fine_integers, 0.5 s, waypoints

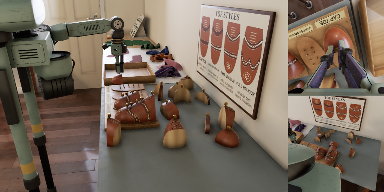R 529 367 928, 0 0 -100, 47 88 0, 9. Base. Camera 309 -907 1312, 25 89 -39, 96 -28 -1
52935,36745,92780,-7588,-30481,72,886,0,0,0

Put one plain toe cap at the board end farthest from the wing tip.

52991,36776,91139,-7586,-30459,-30,39,2,0,0
